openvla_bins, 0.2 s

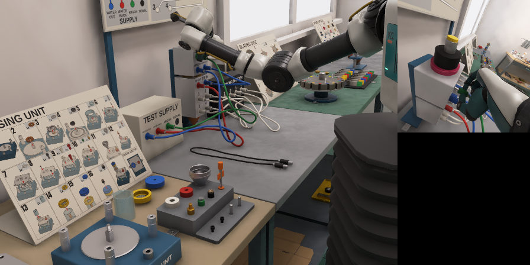R 20 -261 1516, -11 76 64, 50 -51 70, 3, tips 19 34 106, 19 57 108, 7 46 62, -10 43 56, -22 42 51. Base. Camera 548, -4 -94 -34

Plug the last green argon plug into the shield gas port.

126 127 128 128 128 128 0 128 128 128 128 128 128 128 128 128 128 128 128 128 128 128 128 128 128
